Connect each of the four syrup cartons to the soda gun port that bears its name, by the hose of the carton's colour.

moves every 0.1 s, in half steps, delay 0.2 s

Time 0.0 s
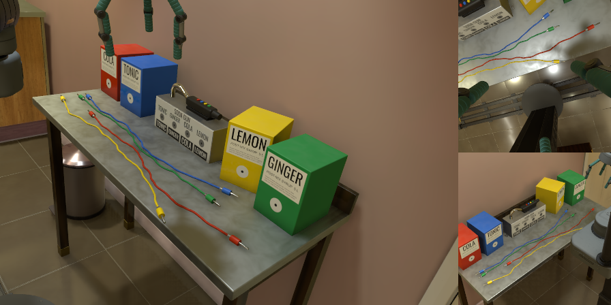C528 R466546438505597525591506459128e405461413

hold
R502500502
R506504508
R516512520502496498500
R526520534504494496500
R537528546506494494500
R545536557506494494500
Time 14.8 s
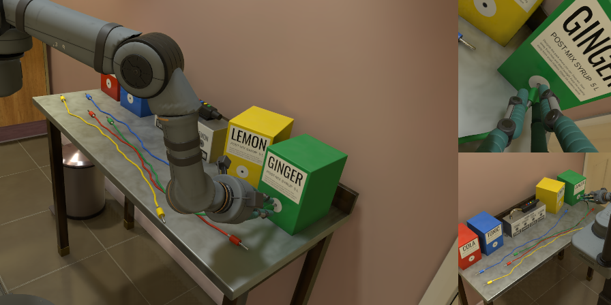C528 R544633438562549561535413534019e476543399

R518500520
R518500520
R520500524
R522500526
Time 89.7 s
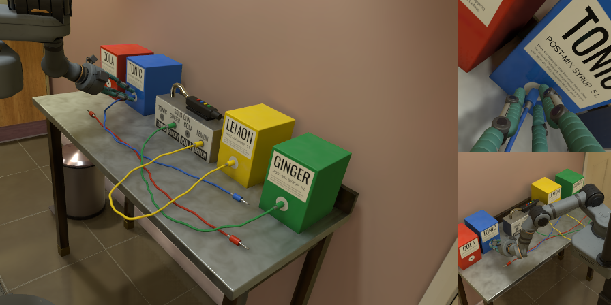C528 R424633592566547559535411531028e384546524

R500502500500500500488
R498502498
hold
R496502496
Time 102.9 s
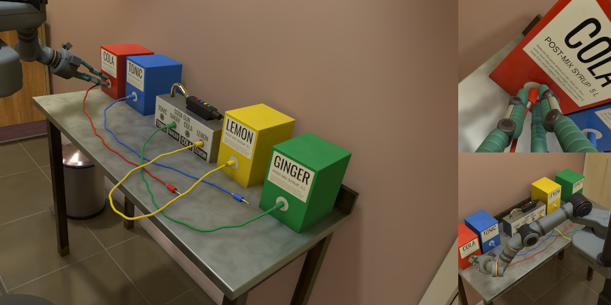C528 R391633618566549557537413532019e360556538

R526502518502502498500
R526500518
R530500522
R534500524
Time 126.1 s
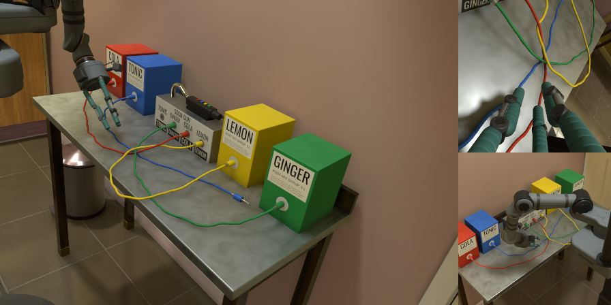C528 R427632526554568450550426454031e389527543

R514516498
R528530496e520528508
R534540492e522538516
R530544490500500500500
R524538488
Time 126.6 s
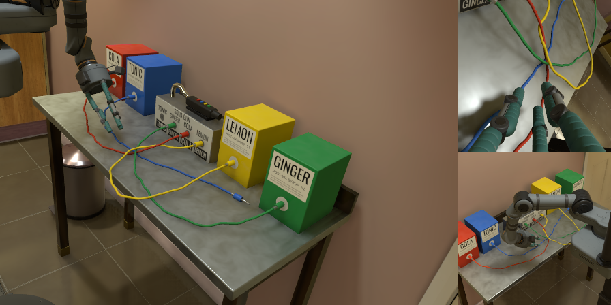C528 R430635525554567450549426454031e391530544

R518528490
R510518494
R504512498500500500469
R502510498
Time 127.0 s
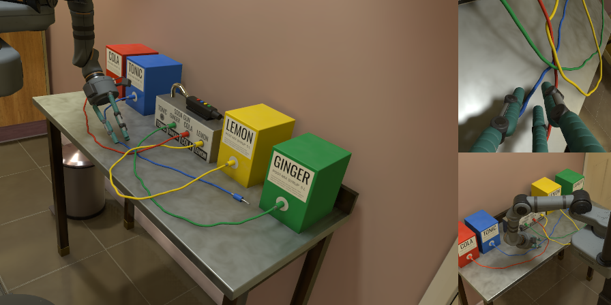C528 R435644523554567449549426455031e395538545

R502514498
hold
hold
R500506494500500500500
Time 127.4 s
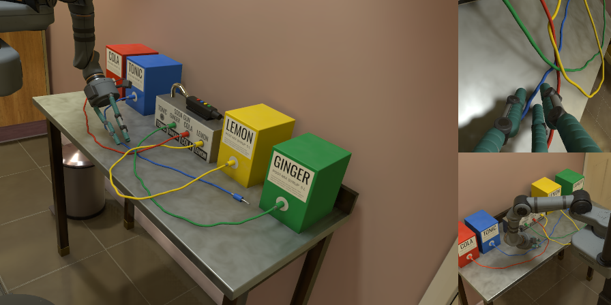C528 R436644523555567450549426455022e395538545

hold
hold
R494486502
R486472512500500500508
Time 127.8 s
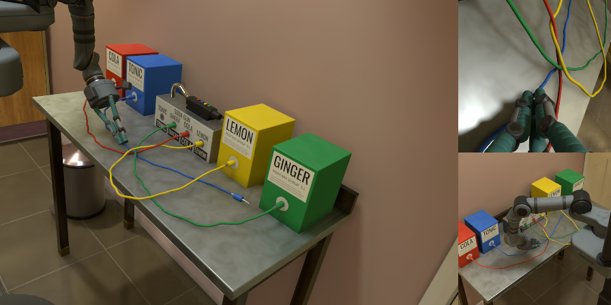C528 R435646523555567450549426454005e395539545

R466470532500500500500
R451478549
R441488559e444504521
R443494559e444512521
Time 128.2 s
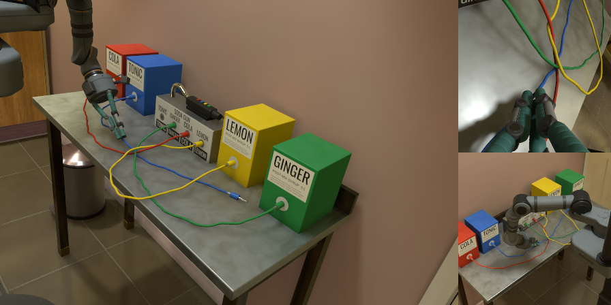C528 R432641526554567450549426454006e392535546

R449498555e448518517
R455500549e448520515
R466500536e452514509
R482500518e474506502
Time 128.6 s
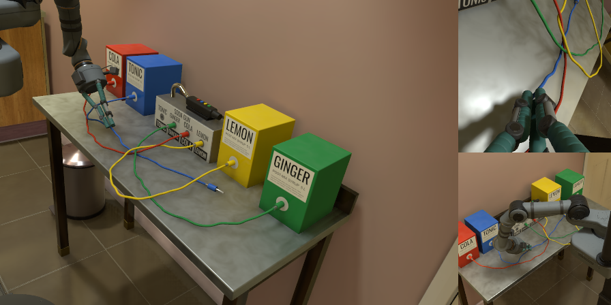C528 R420639539554567449549426455006e381537550

hold
hold
hold
hold
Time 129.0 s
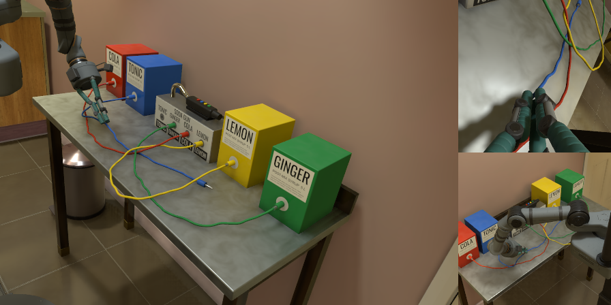C528 R415639543555567450549426455006e375539551

hold
R498500500
R498500500
hold
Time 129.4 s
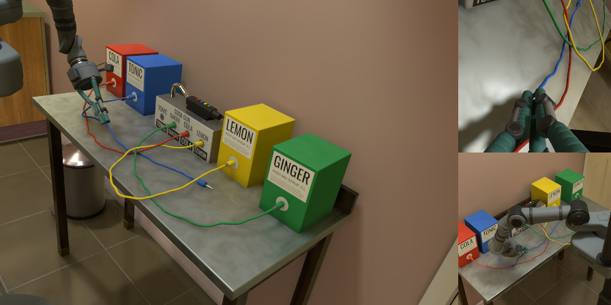C528 R415639543555567450549426454006e375539551

hold
hold
R494502508
R486502516e476516494
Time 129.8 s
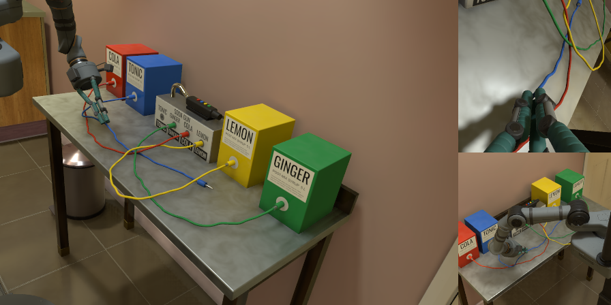C528 R415639543554567450549426454006e375539551

R482502520e460528482
R484500512e456536467
R492498504e470524472
hold
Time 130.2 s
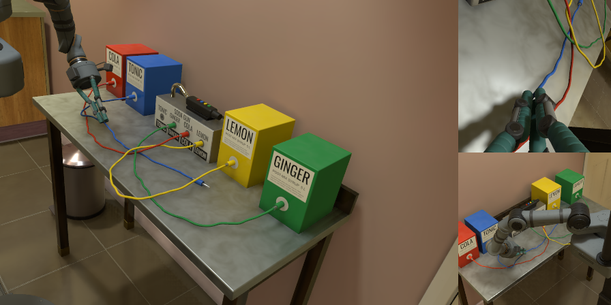C528 R413640546554567449549426454006e371543549

hold
hold
hold
R498500500500500500518
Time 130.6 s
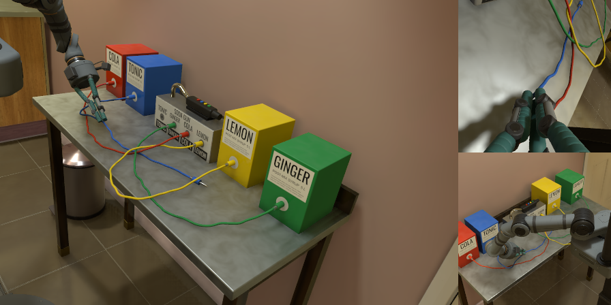C528 R412640547554567450549426454006e367546546

hold
hold
hold
hold
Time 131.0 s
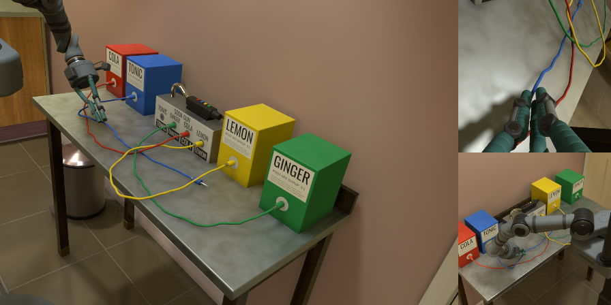C528 R411640547554567450549426454011e367546546

hold
R500500500500500500510
R498498500
hold
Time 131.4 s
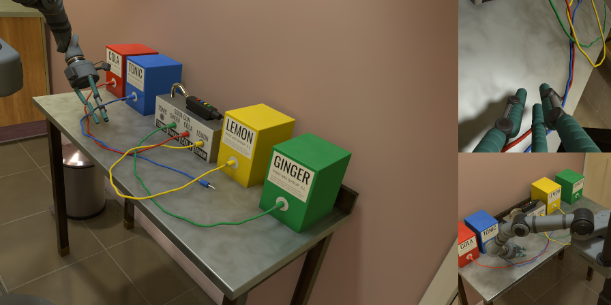C528 R411640547554567450549426454024e367546546

hold
hold
hold
hold
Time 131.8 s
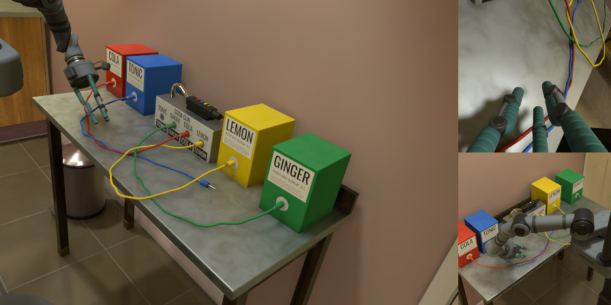C528 R411639547554567450549426454034e367545546

hold
R502500500
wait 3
R510486492502500500500
R522468484504498502500
R534444474506498508500
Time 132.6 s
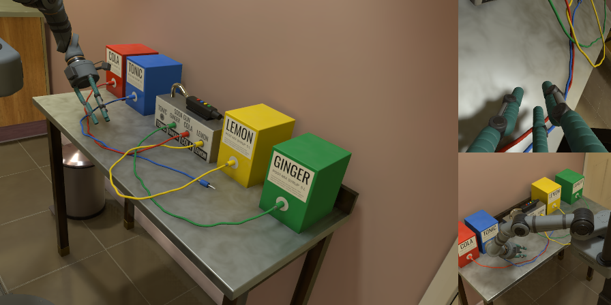C528 R412639547554567450549426454034e367544546

R540426468508496510500
R550418461506494508500
R554420457504492504500
R563432451500492502500
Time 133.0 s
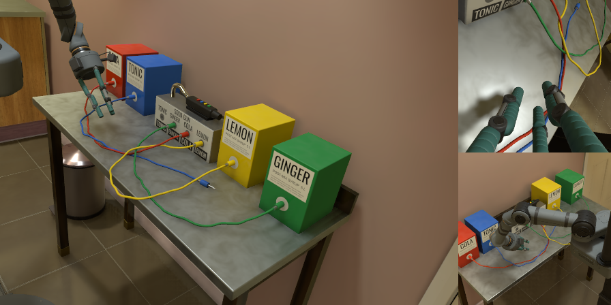C528 R419626541552573455555431452034e373521541

R571446445498494500500
R579464441498494500500
R583478437498492498500
R585488435496492494500
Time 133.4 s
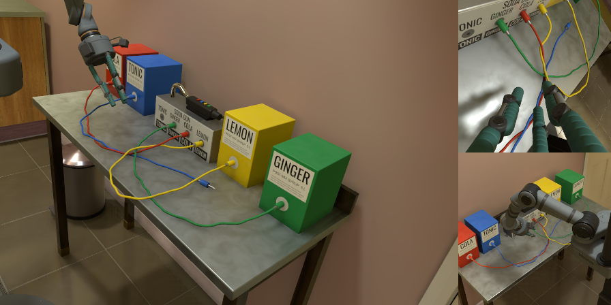C528 R432614532553574459558433454034e380509534

R585494435494492494500e550500459
R585498435494492492500e548508457
R585500435494492490500
R585504435492492488500
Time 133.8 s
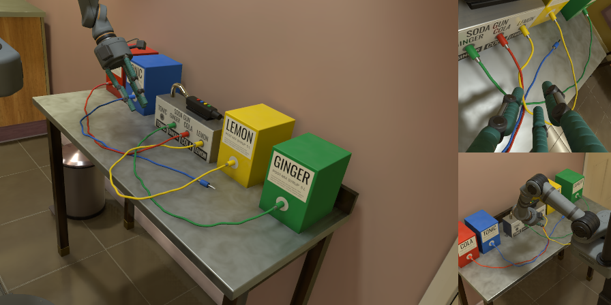C528 R453610516558572461560430460034e395505522

R587508437492492486500
R585518439494492486500
R581530439494496488500
R573548445494498486500
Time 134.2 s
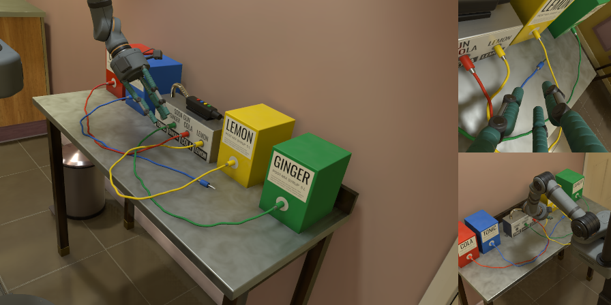C528 R471612502565565461556424467034e406511514

R567564451492498486500
R556574459492500484500
R546576465492500482500
R534562476494498486500
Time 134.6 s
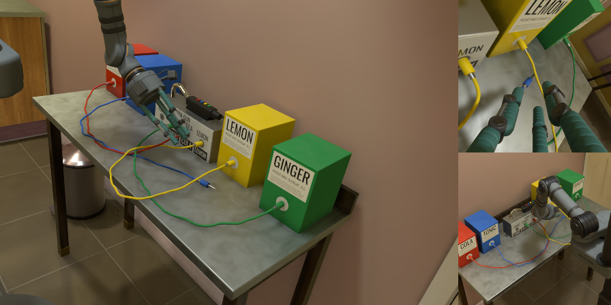C528 R485621492571558459550418471034e415524511

R524542482496498492500
R514522492
R504508498
hold
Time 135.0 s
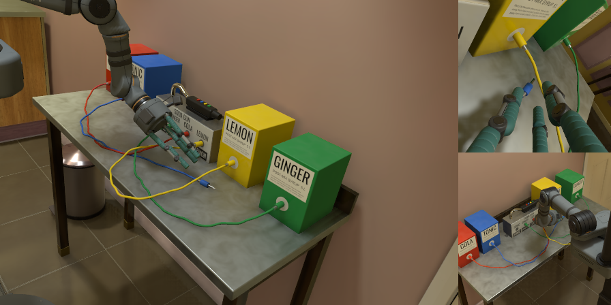C528 R494635485575549456542413476034e421544508

hold
R504512498500500498496
R510526494
R516536490500498498500
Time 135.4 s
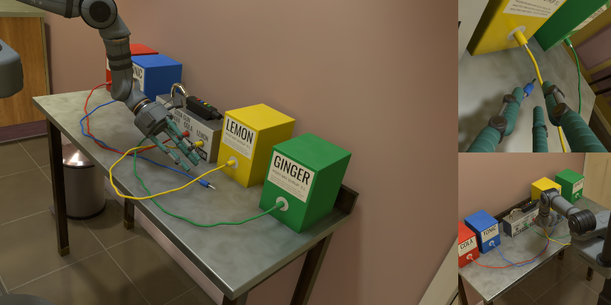C528 R494635485576548456542413476034e421544508

R522536488
R526528484
R528518484e508524478
R524510486
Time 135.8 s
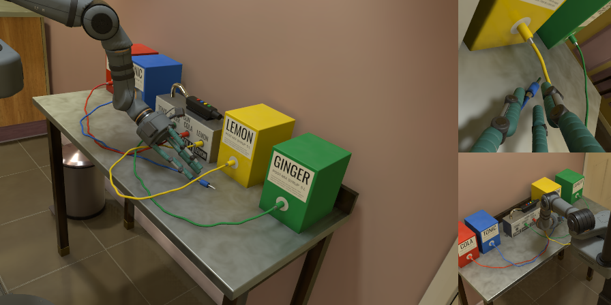C528 R497642483577547456541412476030e423551506

R516504490
R514504492
R506506498500498500480
R506508498
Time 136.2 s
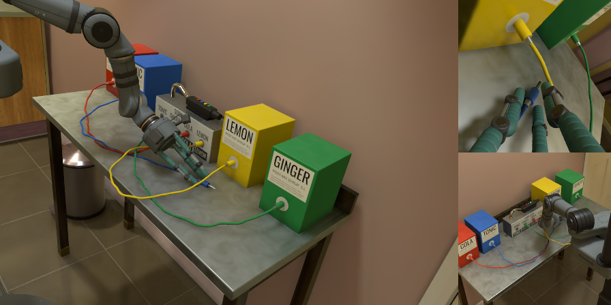C528 R502644480577547456541412476030e425555503

R506510498
hold
hold
hold
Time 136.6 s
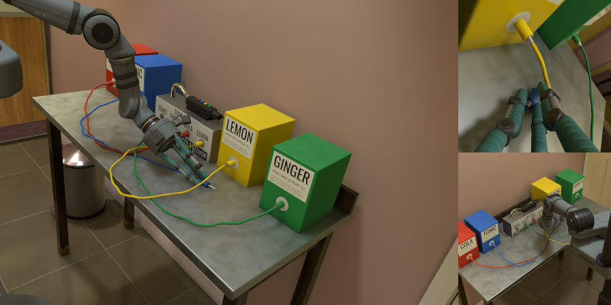C528 R502645480577547457541412477021e425556503

hold
hold
hold
hold
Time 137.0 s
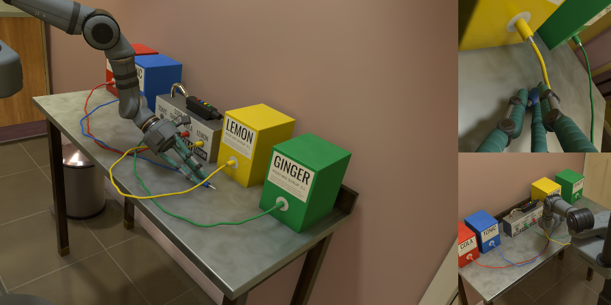C528 R502645480577547457541412477020e425556503

R490496506502500502500
R474484514504498506500
R456462527506490510500
R444442535506482512500
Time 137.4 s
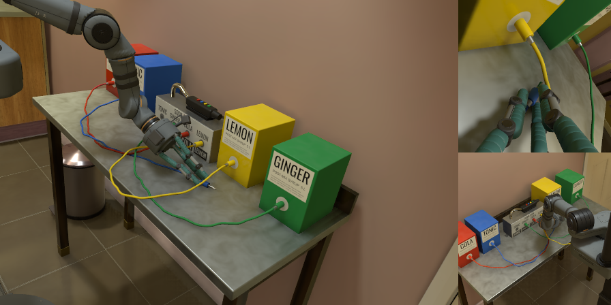C528 R501644481577548458542412476019e424552503

R448434537504474512500
R458434536502468510500
R464434536502466508500
R464434540502464508500
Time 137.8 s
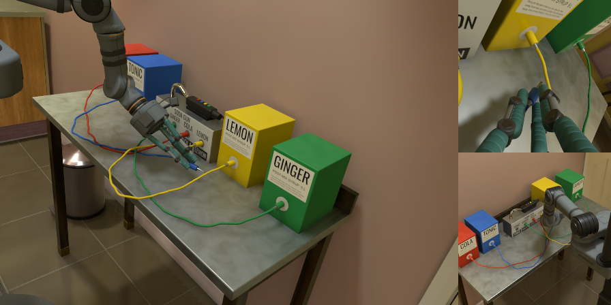C528 R491634487578555470551417479019e418537502

R459438546500464506500
R457446555500464504500e472432486
R453462561500464504500e484448498
R449476567500464504500e490462506
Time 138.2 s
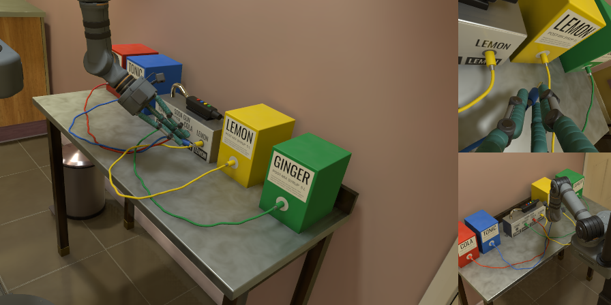C528 R483620496579560492560420493019e411518496

R445490571500462502500
R443494573500462500500e486494510
R441500569500464498500e490502514
R445504571502464496500e494510510
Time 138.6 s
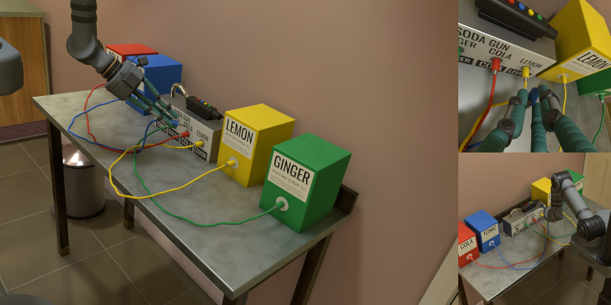C528 R472614510578562513561421510019e407510496

R445510571502462496500
R445516565504462496500
R447528561504464494500e512544510
R455538557506466492500e520558510
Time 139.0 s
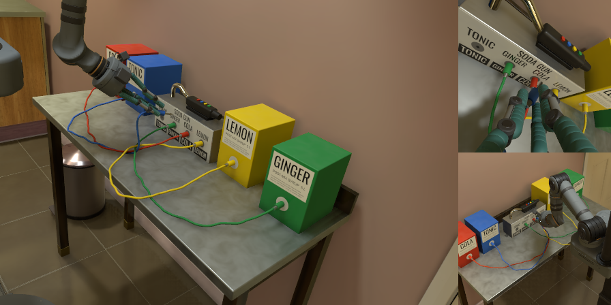C528 R459614525573560534554420525019e405511499

R465548550506468494500e532570504
R472552540506472494500
R484550532508480492500
R494546528508486492500
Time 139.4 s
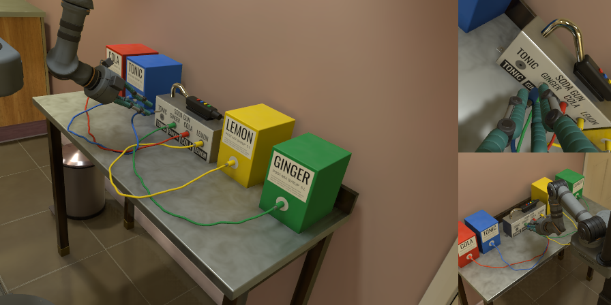C528 R449622537565555554542416535019e408523500

R506536526506492494500
R512526520
R508512510
R502502502
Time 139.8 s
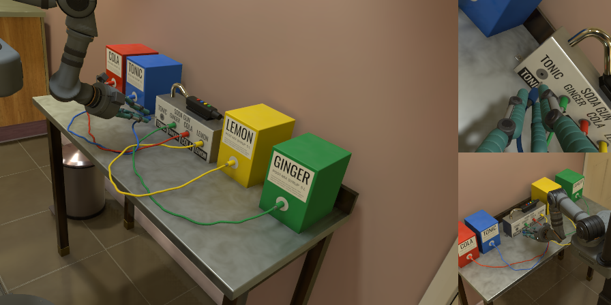C528 R448632544561548564533412534019e411539500

R500500500
hold
hold
hold
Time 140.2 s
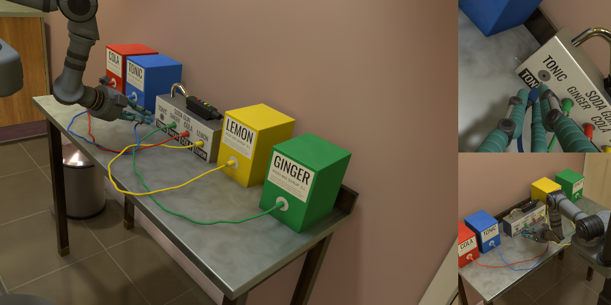C528 R449634545561548564533412534019e411540501

R500498502
R504498506
R506498508
R506498510
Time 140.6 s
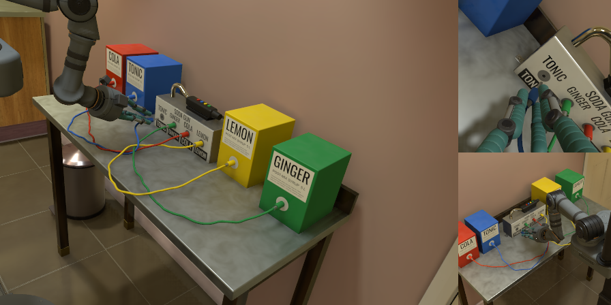C528 R449633545560548564533412534019e411540501

R504498510
R504498510
R506498508500498500500
R508500508
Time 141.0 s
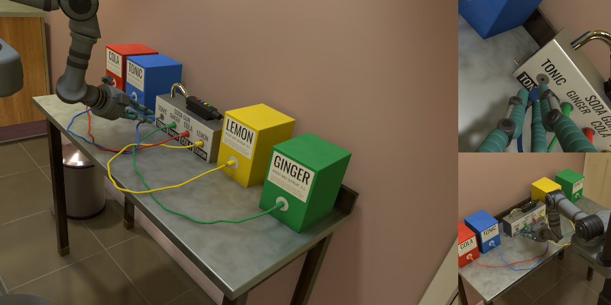C528 R450633547561548564533412534019e411539503

R508500508
R508500508
R508500508
R508500508
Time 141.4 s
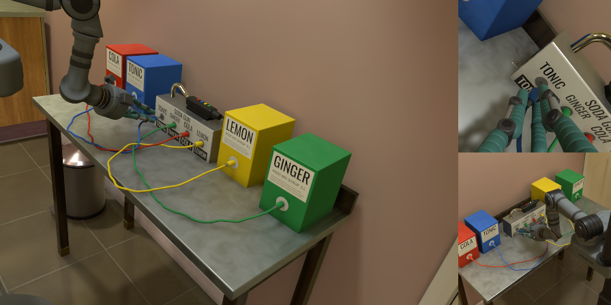C528 R452633549560548564533412535019e412539503

R508500508
R508500508
R512500510502500498500
R514500514
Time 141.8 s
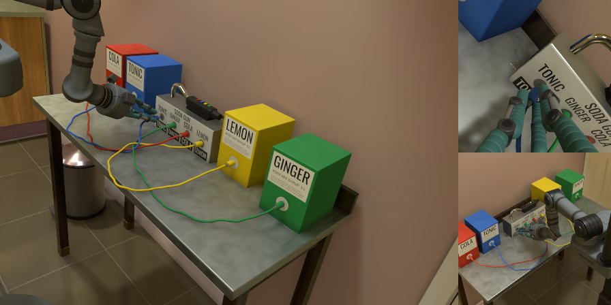C528 R453633550560548564533412535019e412539504

R516498516
R520496518502500496500
R520496520
R520496518504500494500
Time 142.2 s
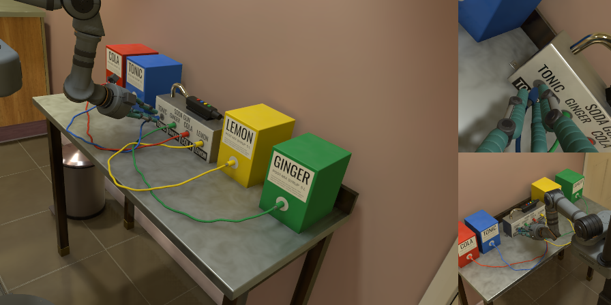C528 R454633551560548564533412535019e412539504

R522494520
R524494522506500494500
R528492526
R532492528506500492500
